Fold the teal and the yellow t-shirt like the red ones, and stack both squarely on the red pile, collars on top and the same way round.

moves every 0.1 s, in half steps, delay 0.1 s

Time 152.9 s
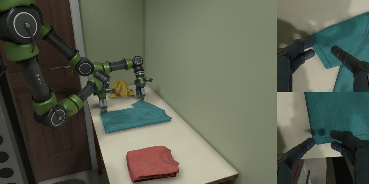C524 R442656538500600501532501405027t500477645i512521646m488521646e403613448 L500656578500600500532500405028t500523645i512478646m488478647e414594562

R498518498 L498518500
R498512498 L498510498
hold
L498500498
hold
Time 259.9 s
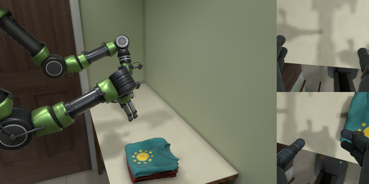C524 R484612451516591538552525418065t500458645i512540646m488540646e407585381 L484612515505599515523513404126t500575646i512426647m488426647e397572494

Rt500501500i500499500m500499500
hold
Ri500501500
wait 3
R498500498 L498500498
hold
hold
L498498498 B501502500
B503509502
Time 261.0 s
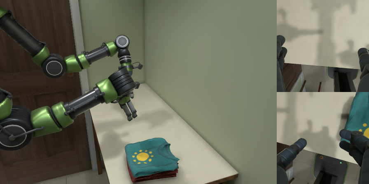C524 R484612452517591539553525419060t500461645i512538646m488538646e407585381 L484612516505599515523514404126t500575646i512426647m488426647e397572494

B507519503
B510529505
B513538506
B516547508
R497498504 B519553509
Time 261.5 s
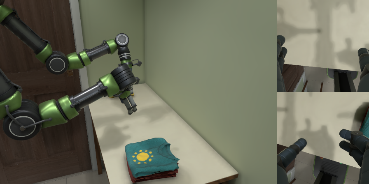C524 R483612468516591539554525420060t500461645i512538646m488538646e407585394 L482612532505599516524514404126t500575646i512426647m488426647e396572507

B521558510
B522562511
B522564511
B522565511
B522564511
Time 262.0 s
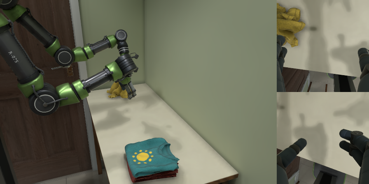C524 R482612508514591539557525422060t500461645i512538646m488538646e408585430 L478612572505599515528514405126t500575646i512426647m488426647e393572542

B521561511
B520557510
B518551509
B516544508
B513536507
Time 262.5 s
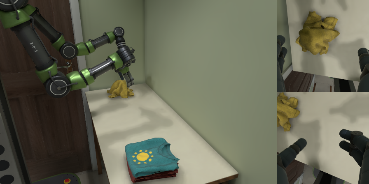C524 R478612546513591540560525424060t500461645i512538646m488538646e408585466 L472612610504599515532513406126t500575646i512426647m488426647e388572577

B509528505
B506518503
hold
hold
hold
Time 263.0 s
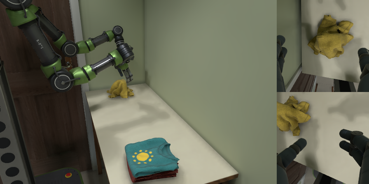C524 R476612559513591540561525425060t500461645i512538646m488538646e407585480 L469612623504599515533513406126t500575646i512426647m488426647e386572591

hold
hold
hold
hold
hold
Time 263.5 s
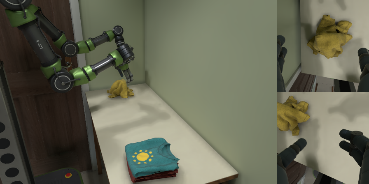C524 R476612558512591540561525425060t500461645i512538646m488538646e407585480 L470612622504599516533514406126t500575646i512426647m488426647e386572591

hold
hold
L503504496t500498501i500502501m500502501
L508514497t500494502i500505501m500505501
L519528495498500500500t500497500i500501500m500501500
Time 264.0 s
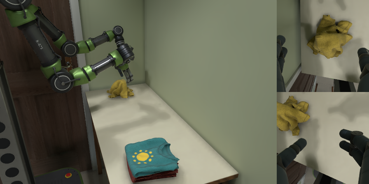C524 R476612558512591540561525425060t500461645i512538646m488538646e407585480 L470613622504599516533514406126t500574646i512427647m488427647e386572591

L527538492t500497501i500502501m500502501
L532544490496500497500t500500499i500501499m500501499
L534548490t500498499i500508499m500507499
L534548490496500497500t500495499i500504499m500504499
L534548490t500496501i500501501m500501501
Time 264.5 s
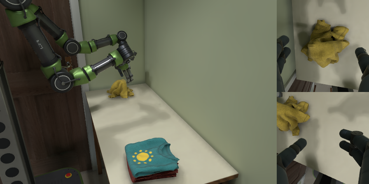C524 R476612558512591540561525425060t500461645i512538646m488538646e407585480 L477622621504599514533512406119t500569646i512434647m488434647e390569592

L534546490t500499500i500502500m500502500
L532544490498500498500t500497499i500504499m500505499
L525536491t500494499i500505499m500506499
L517528492498500498500t500496500i500501500m500501500
L511514495t500499500i500503500m500502500
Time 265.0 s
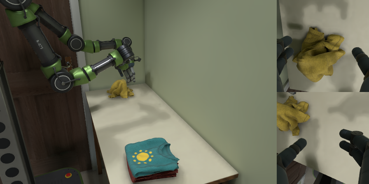C524 R476612558512591540561525425060t500461645i512538646m488538646e407585480 L484632619505599512533510406107t500563646i512438647m488439647e396564593

Lt500498500
Lt500493501i500506501m500507501
Lt500500499i500501500m500500499
Lt500495500i500505500m500504500
Lt500501500i500499500m500499500
L494498497i500499500 B501500500
